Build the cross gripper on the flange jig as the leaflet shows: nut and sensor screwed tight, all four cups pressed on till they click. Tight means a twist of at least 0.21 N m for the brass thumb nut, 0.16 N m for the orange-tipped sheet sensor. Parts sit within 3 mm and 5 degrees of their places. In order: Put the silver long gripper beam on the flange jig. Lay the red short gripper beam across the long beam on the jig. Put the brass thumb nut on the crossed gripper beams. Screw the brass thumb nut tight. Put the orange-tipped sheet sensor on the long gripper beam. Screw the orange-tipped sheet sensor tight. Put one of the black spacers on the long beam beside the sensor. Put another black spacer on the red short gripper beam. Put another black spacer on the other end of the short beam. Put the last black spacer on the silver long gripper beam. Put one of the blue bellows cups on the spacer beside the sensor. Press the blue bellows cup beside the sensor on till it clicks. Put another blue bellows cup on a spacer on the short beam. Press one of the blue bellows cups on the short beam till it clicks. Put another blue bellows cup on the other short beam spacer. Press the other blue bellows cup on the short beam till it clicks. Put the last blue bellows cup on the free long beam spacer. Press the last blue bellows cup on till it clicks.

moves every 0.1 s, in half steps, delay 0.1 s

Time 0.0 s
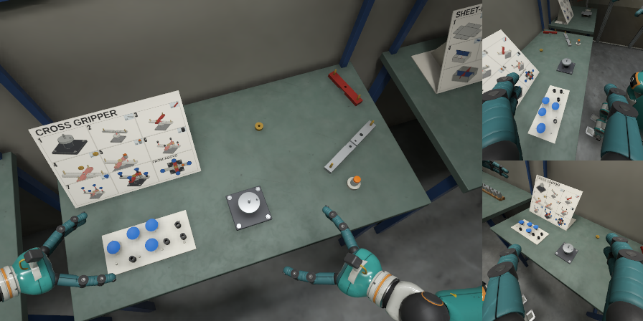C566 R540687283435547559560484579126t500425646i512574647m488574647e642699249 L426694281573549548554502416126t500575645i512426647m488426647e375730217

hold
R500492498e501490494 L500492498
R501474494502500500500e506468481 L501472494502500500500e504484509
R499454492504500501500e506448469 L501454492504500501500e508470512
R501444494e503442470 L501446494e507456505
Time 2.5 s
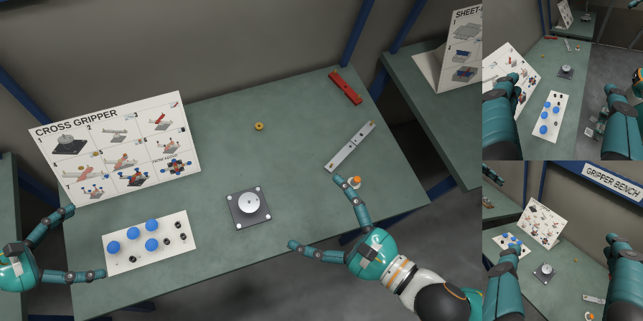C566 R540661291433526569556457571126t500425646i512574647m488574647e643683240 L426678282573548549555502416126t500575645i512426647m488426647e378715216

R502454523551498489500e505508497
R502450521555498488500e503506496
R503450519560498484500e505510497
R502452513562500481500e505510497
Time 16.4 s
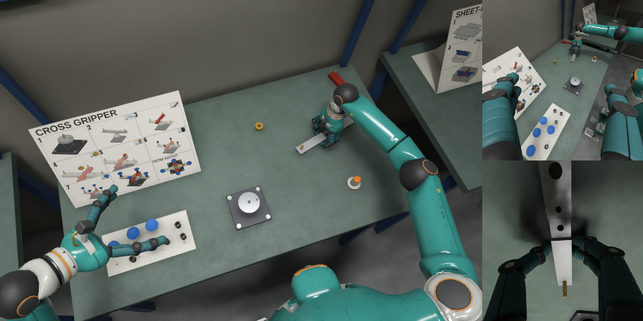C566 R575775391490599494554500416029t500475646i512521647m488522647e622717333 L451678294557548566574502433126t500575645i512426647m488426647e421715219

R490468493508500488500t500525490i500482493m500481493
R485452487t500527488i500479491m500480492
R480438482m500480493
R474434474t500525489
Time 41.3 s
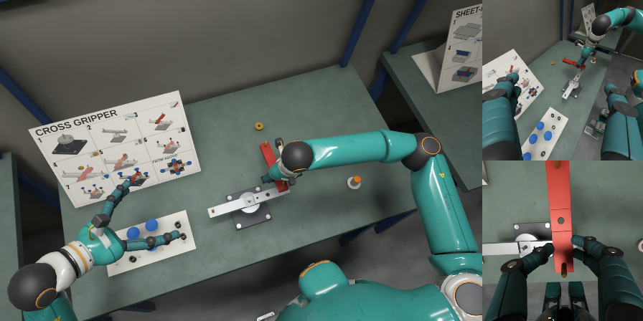C566 R532742339494598517595500532024t500480645i512520647m488521646e609689335 L456678295558548566574503433126t500575645i512426647m488426647e426715220

B479530500
B481527500
B484524500
B487520500
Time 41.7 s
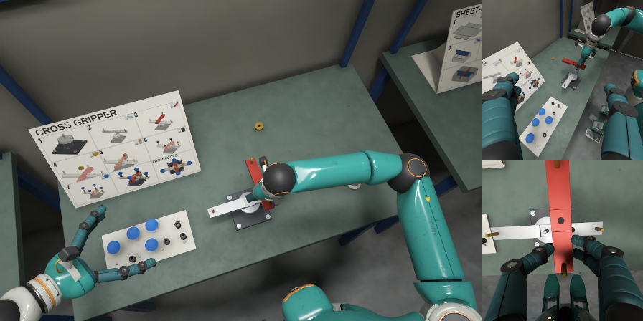C566 R520742324494598517595500532024t500480645i512520647m488521646e597689319 L444678281558548566574503433126t500575645i512426647m488426647e414715204

B490515500
B494509500
hold
R503500504
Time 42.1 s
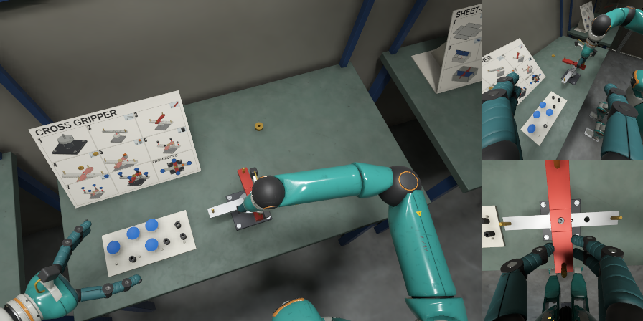C566 R516742318495598517595499532024t500480645i512520647m488521646e594689315 L440678275558548566574503433126t500575645i512426647m488426647e410715200

hold
hold
hold
hold
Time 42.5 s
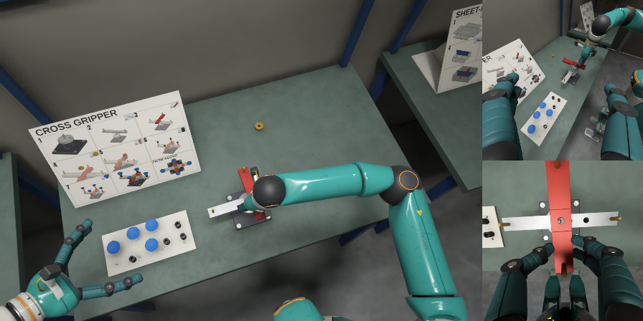C566 R516743319494598517595500532024t500480645i512520647m488521646e594690315 L440678276558548566574502433126t500575645i512426647m488426647e411715200

hold
hold
R498510499
R496522498
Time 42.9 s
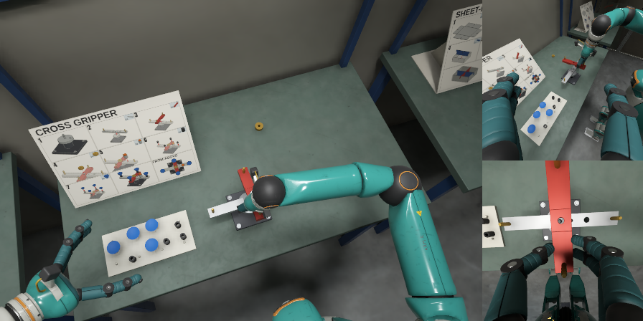C566 R516743319494598517595500532024t500480645i512520647m488521646e594690315 L440678276558548566574503433126t500575645i512426647m488426647e411715200

R496530498500502500500
R496530498
R496528498
R497522496
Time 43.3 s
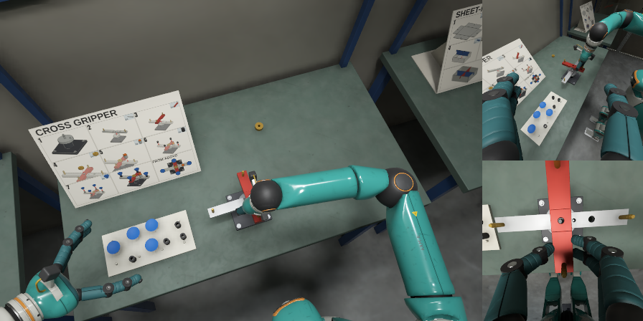C566 R515750319495598517595500531024t500480645i512520647m488521646e593694315 L440678276558548566574502433126t500575645i512426647m488426647e410715200

R499510497
R500502500
hold
R500500500
hold
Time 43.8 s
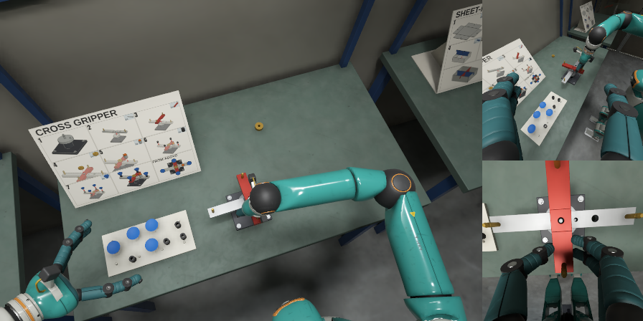C566 R515752318495598517595500531024t500480645i512520647m488521646e593695315 L440678276558548566574503433126t500575645i512426647m488426647e410715200

hold
hold
R500506500508502502500
R498514499513502502500
R499514497508500502500
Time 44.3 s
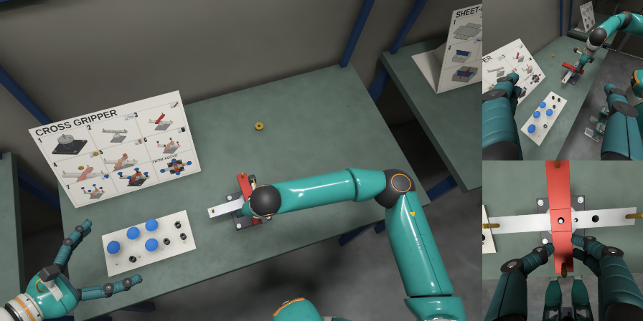C566 R515753319494597522595499530024t500480645i512520647m488521646e593695315 L440678276558548566574503433126t500575645i512426647m488426647e410715200

R501508498
R502506501
R500508500
R500510500
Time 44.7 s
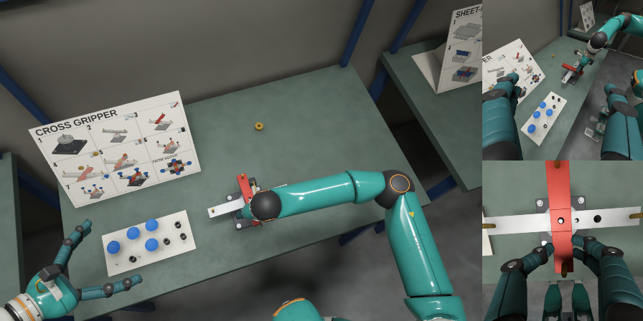C566 R515755318493597522595499531024t500480645i512520647m488521646e593696315 L440678276558548566574503433126t500575645i512426647m488426647e410715200

R500510500
R500506500
hold
hold
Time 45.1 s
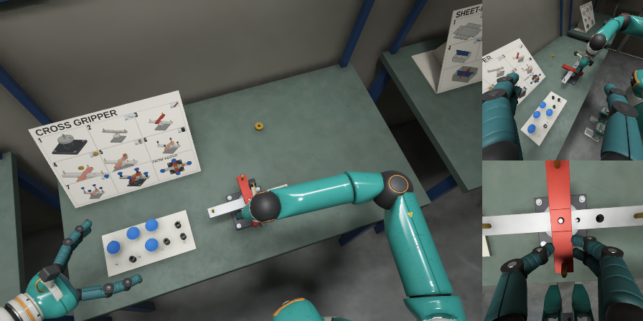C566 R515757318493597522595499531024t500480645i512520647m488521646e593697315 L440678276558548566574502433126t500575645i512426647m488426647e410715200

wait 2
R500500500
R500502500
R500504500t500525489i500475489
R500506500
R500506500
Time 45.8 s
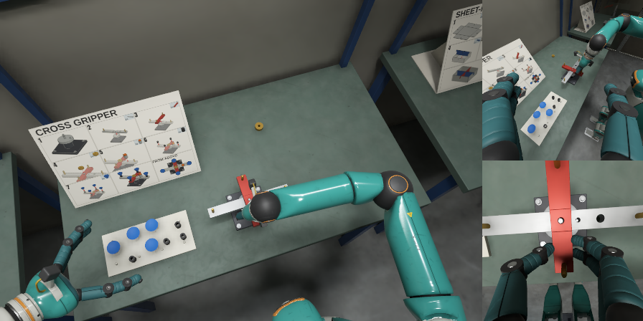C566 R515758318493597522595499531024t500480645i512520647m488521646e593697315 L440678276558548566574503433126t500575645i512426647m488426647e410715200

R500508500
R500510500
R500508500
R500502500502500501500
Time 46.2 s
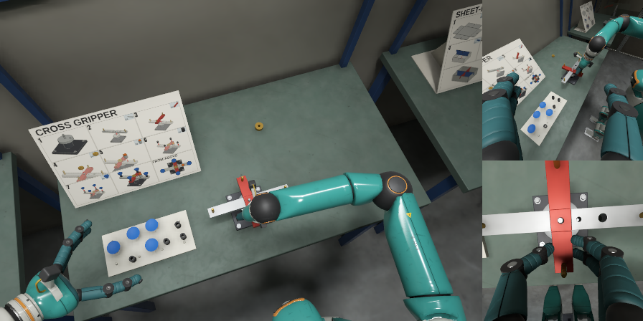C566 R515760318494597522595499531024t500479645i512520647m488520646e593699315 L440678276558548566574502433126t500575645i512426647m488426647e410715200

hold
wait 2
Rt500513496i500487496m500489497
Rt500499500i500499500m500499500
Rt500499500i500501500m500501500
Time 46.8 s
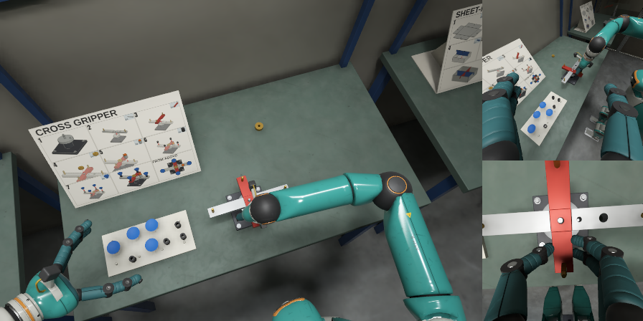C566 R515760318493597523595499531024t500479645i512520647m488520646e593699315 L440678276558548566574503433126t500575645i512426647m488426647e410715200

Rt500498500i500503500m500503500
Rt500497500i500504500m500504500
Rt500494499i500508499m500507500
Rt500494499i500506499
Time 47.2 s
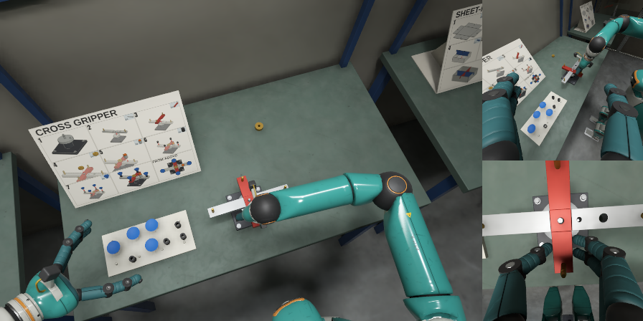C566 R515760318493597523595499531031t500475646i512524647m488524646e593699315 L440678276558548566574502433126t500575645i512426647m488426647e410715200

Rt500496500m500503500
Ri500501500m500501500
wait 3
R500478500t500493500i500507500m500508500
R500454500
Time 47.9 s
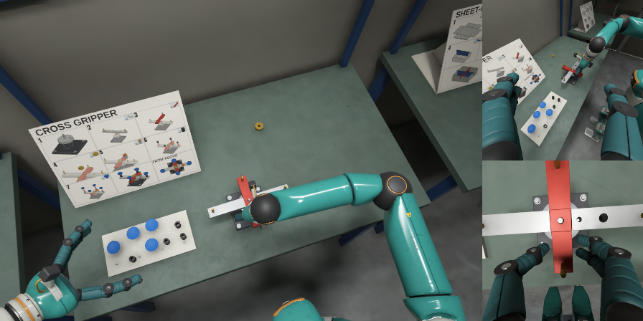C566 R515760318493597523595499531041t500470645i512529647m488528646e593699315 L440678276558548566574503433126t500575645i512426647m488426647e410715200

R500440509t500493500i500507500
R502442523503498499500
R505460554513494502500
R506482581523490503500
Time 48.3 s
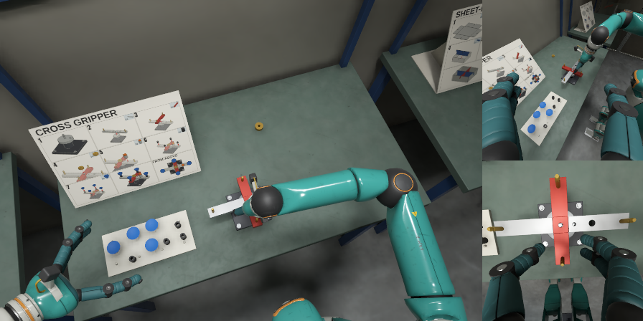C566 R515747322493596525595499532055t500463645i512536647m488536646e595691315 L440678276558548566574503433126t500575645i512426647m488426647e410715200

R508494596527488504500
R508498600527488504500
R510506601527488504500
R509516598527486504500
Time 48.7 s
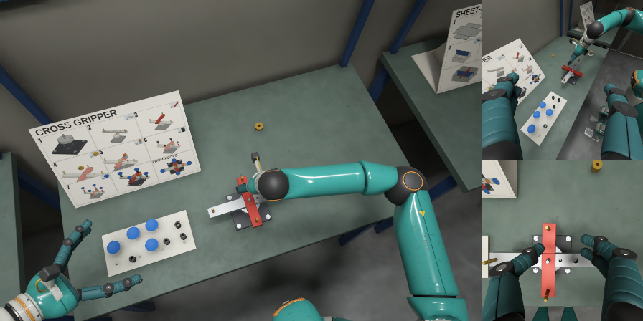C566 R516746341488591540592495539056t500463645i512536647m488536646e599691316 L440678276558548566574502433126t500575645i512426647m488426647e410715200

R511528599527486504500
R509536598527488504500
R509538598527488504500
R507534597527488504500
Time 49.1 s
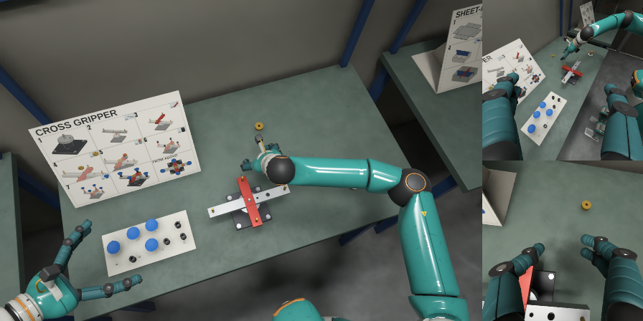C566 R518751363480581555588490546056t500463645i512536647m488536646e603696316 L440678276558548566574503433126t500575645i512426647m488426647e410715200

R508534596527488504500
R508534596527486504500
R507532593527486504500
R508530587524488505500
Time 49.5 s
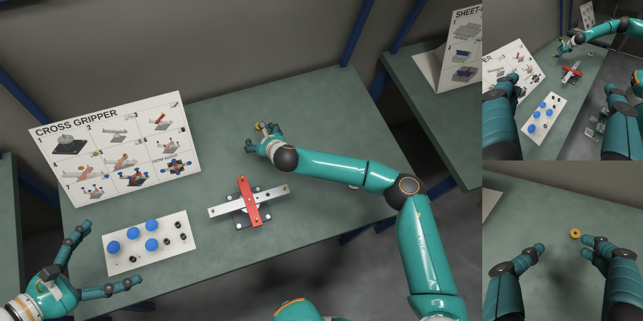C566 R520758385472568568584482552056t500463645i512536647m488536646e603704316 L440678276558548566574503433126t500575645i512426647m488426647e410715200

R505526565520492505500
R505516545514494503500
R500508522
R500504509
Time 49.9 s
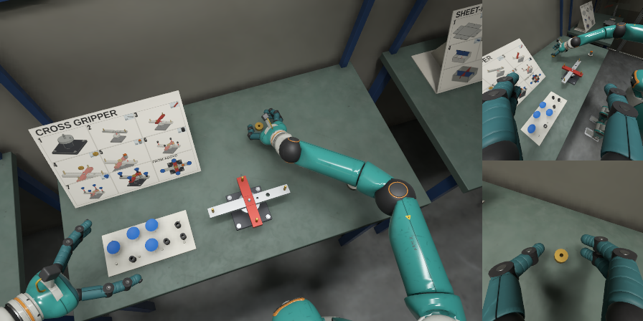C566 R521763401465557575580476555056t500463645i512536647m488536646e600711315 L440678276558548566574503433126t500575645i512426647m488426647e410715200

R499502502502500501500
hold
hold
hold
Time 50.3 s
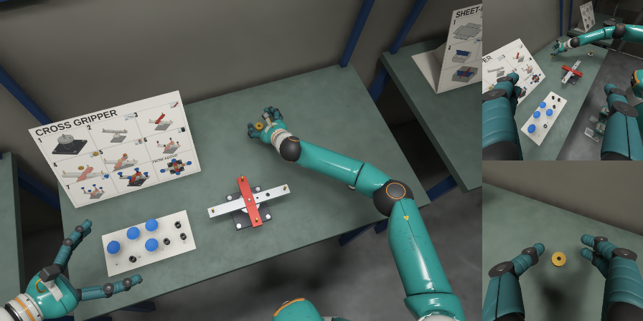C566 R521764402465556575580476555056t500463645i512536647m488536646e599711315 L440678276558548566574503433126t500575645i512426647m488426647e410715200

hold
R500520500t500508500i500492500m500492500
R500536500t500512500i500488500m500488500
R500542500t500512500i500488500
R499536502t500512500i500488500m500488500
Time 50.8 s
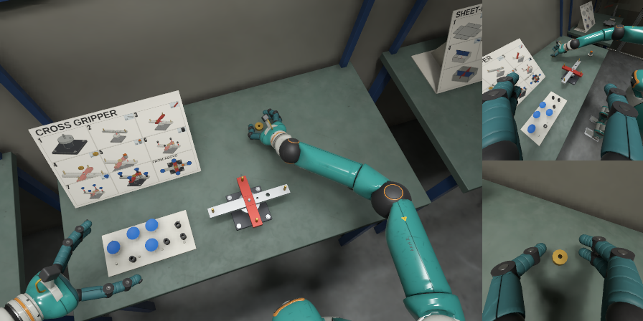C566 R521768402465556575580476555045t500468646i512531647m488531646e598713314 L440678276558548566574502433126t500575645i512426647m488426647e410715200

R500530500t500502500i500498500m500499500
R500522500t500507498i500495499m500495499
R502512501t500503500i500496500m500496500
R500508500t500506498i500495499m500496499
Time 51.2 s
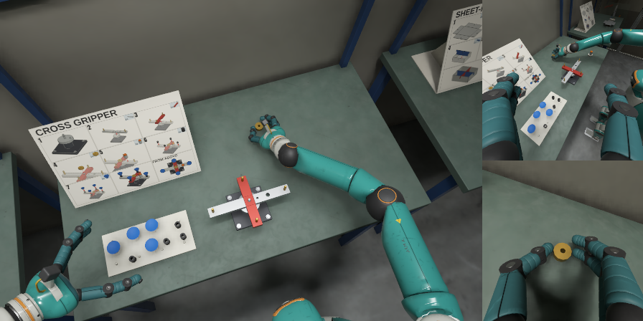C566 R521774402465556575580476555028t500477645i512522647m488523646e597718313 L440678276558548566574503433126t500575645i512426647m488426647e410715200

Rt500510497i500493498m500493498
R500504500t500514495i500491497m500490497
hold
Ri500494498m500487496
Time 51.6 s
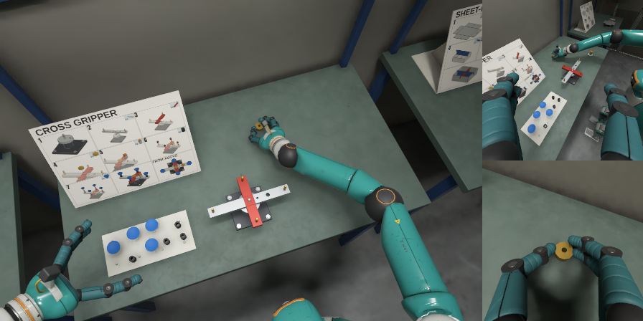C566 R520775402465556575580476555018t500483644i512513644m488522646e596718313 L440678276558548566574503433126t500575645i512426647m488426647e410715200

Ri500496499m500485496
Rt500509497i500498500
R502498501t500508498i500500501m500487497
R501482498t500507498i500502501m500489497
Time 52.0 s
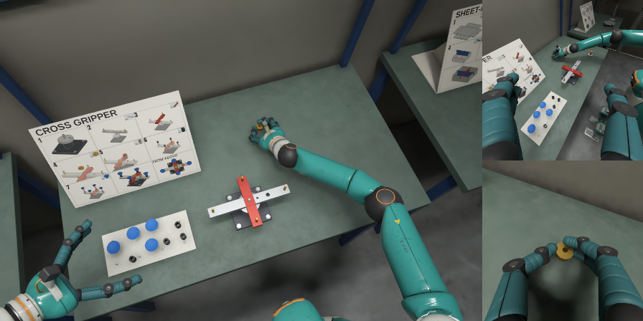C566 R520775402465556575580476555015t500483644i512509643m488522646e596718313 L440678276558548566574502433126t500575645i512426647m488426647e410715200

R500462491t500506498i500503501m500490498
R495448466500496500500t500504499i500504501m500492498
R493450438500490500500t500503499i500504501m500493498e552464508
R489458419499488502500t500502499i500504501m500494498e555468505
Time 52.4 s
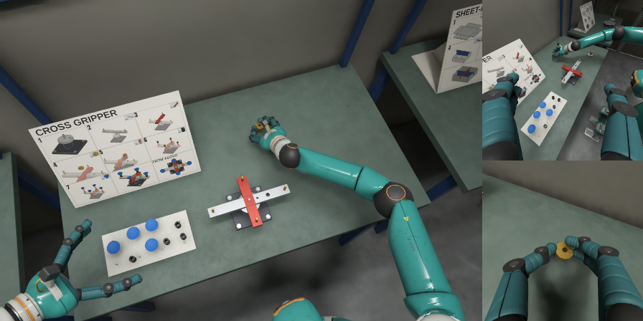C566 R520767396463556574579476557018t500482645i512512644m488522647e601714314 L440678276558548566574503433126t500575645i512426647m488426647e410715200

R488462411499488502500t500501499e550474503
R487462409500488500500t500502499i500502501
R487460409500486500500t500505498i500500501m500493498
R487460409500486500500t500509497i500497499m500491498
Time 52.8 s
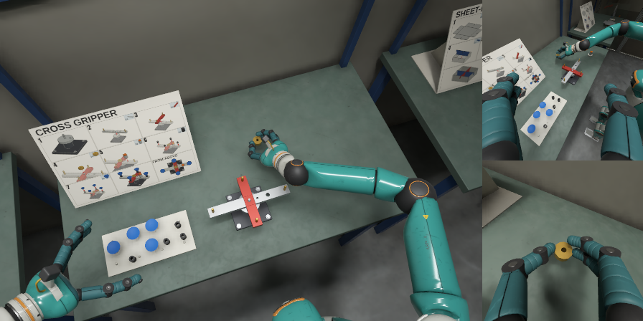C566 R517757374455556570572477565021t500481645i512515646m488521646e614707315 L440678276558548566574502433126t500575645i512426647m488426647e410715200

R489460410500488500500t500510497
R487460409500488500500t500509497m500490497
R486464406498486499500t500507498m500490497e512474499
R486472406498486499500t500505498m500491497e504478500
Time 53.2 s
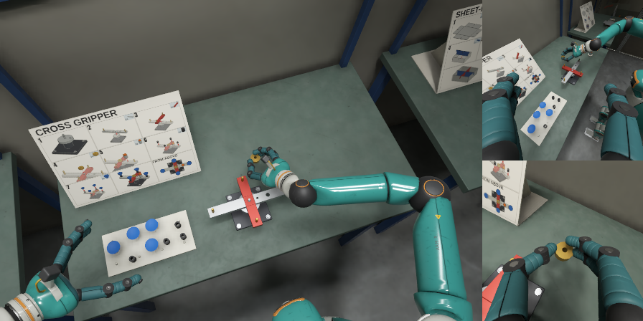C566 R515750356450555566567476570017t500483645i512512644m488522647e618704314 L440678276558548566574503433126t500575645i512426647m488426647e410715200

R487482404500488500500t500504499i500501501m500492498e500490500
R487502409500488500500t500504499i500502501m500493498
R488516416500488500500t500504499
R492520436500492500500t500504499
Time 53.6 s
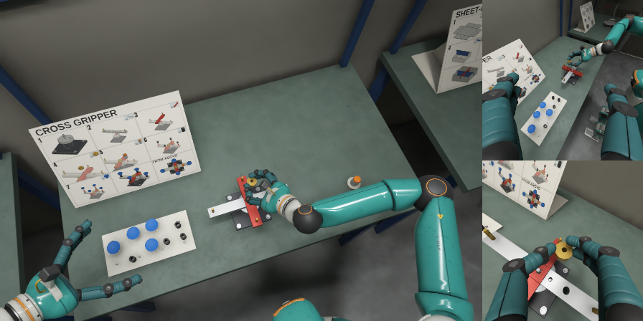C566 R512748333443555561559476577019t500482645i512513645m488521647e618703314 L440678276558548566574503433126t500575645i512426647m488426647e411715200

R495514457500494500500t500503499i500502500m500494498
R497510479
R497504492t500503499m500495499
Rt500504499m500494499
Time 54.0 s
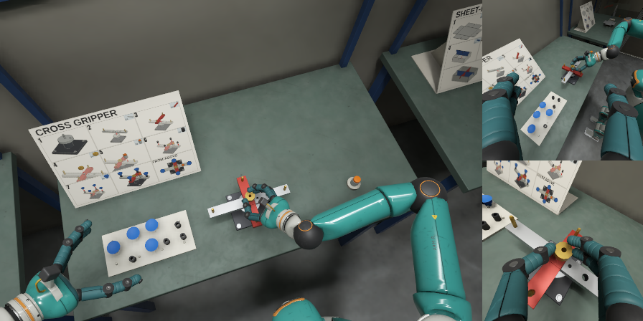C566 R512750327441555559557476579020t500481645i512515645m488521646e617706314 L440678276558548566574503433126t500575645i512426647m488426647e410715200

R500500500t500505498i500499500m500493498
Rt500506498m500492498
Rm500493498
Rt500505498
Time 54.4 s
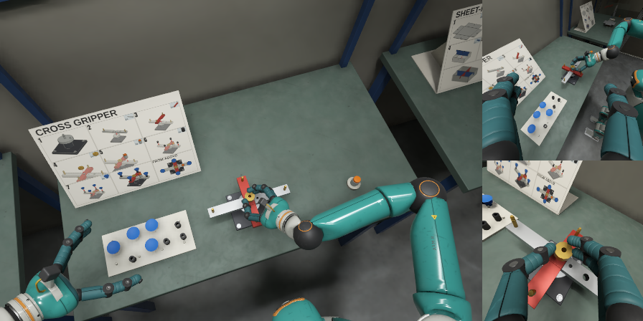C566 R512750327441555559557476579019t500481645i512514645m488521647e617706314 L440678276558548566574503433126t500575645i512426647m488426647e411715200

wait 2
R499502497500500496500t500504499
R499504497501500494500t500505499
R499506497
R500508500
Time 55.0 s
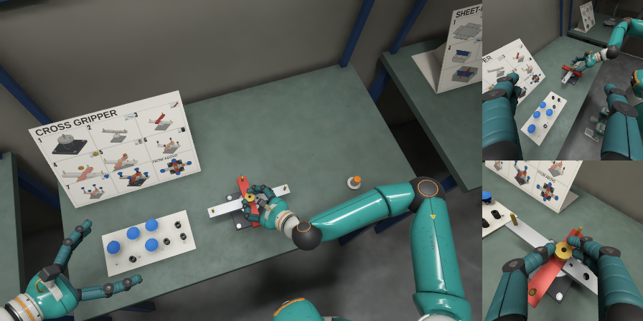C566 R511751327443557559556475579020t500481645i512514645m488521647e616705315 L440678276558548566574503433126t500575645i512426647m488426647e411715200

R500508500m500494498
R500508500t500504499i500501501
R500508500t500503499m500495499
R500508500i500501501
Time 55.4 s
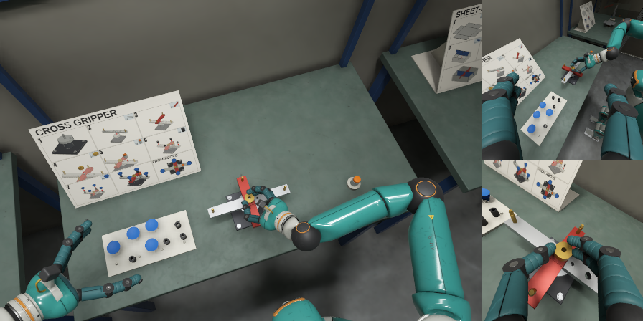C566 R511753327443557559556475579020t500481646i512515646m488521647e615707315 L440678276558548566574503433126t500575645i512426647m488426647e411715200

Rt500502499i500501500m500496499
Ri500502500
Rt500501499m500497499
Rt500502499i500501500
hold
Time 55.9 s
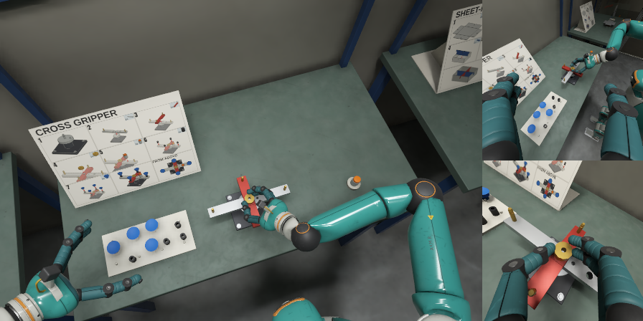C566 R511753327443557559556475579022t500480646i512517646m488521647e615707314 L440678276558548566574503433126t500575645i512426647m488426647e411715200

Rt500501500i500499500m500499500
R500502500t500499500i500501500m500501500
Rt500498500i500502500m500502500
Rt500496500i500504500m500504500
Rt500495500i500505500m500505500
R500500500t500494500i500508500m500505500
Rt500495500m500503500
hold
